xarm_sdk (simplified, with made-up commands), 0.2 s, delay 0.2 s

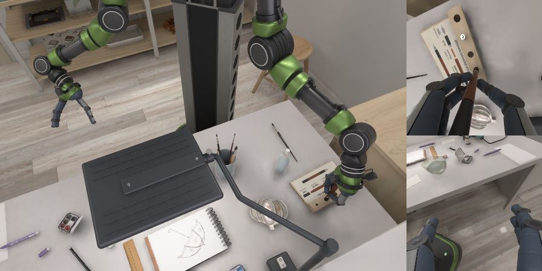R 380 -369 94, 66 35 -67, 45 -89 -3, 126, tips 0 -75 146, 12 74 147, -12 74 147. L 319 591 91, -11 -7 -99, 91 40 -13, 3, tips 0 12 144, 12 -12 146, -12 -4 144. Base. Camera 829 384 922, -55 -25 -80, -38 93 -3
right.set_servo_cartesian([380.1, -369.0, 94.2, -177.6, -48.1, 24.7])
right.set_gripper_position(850)
right.move_thumb(0.0, -74.8, 145.6)
right.move_index(11.5, 73.6, 146.7)
right.move_middle(-11.5, 73.6, 146.7)
left.set_servo_cartesian([319.2, 590.9, 91.3, -172.5, 1.0, 114.2])
left.set_gripper_position(18)
left.move_thumb(0.0, 11.8, 144.4)
left.move_index(11.5, -12.3, 146.3)
left.move_middle(-11.5, -3.8, 144.4)
base.move(0.0, 0.0, 0.0)

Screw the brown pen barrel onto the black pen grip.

right.set_servo_cartesian([380.1, -369.2, 94.1, -177.5, -48.2, 24.6])
left.set_servo_cartesian([318.9, 590.8, 88.6, -172.6, 0.7, 114.2])
left.set_gripper_position(0)
left.move_thumb(0.0, 8.9, 143.4)
left.move_index(11.5, -7.6, 144.5)
left.move_middle(-11.5, -3.9, 144.4)
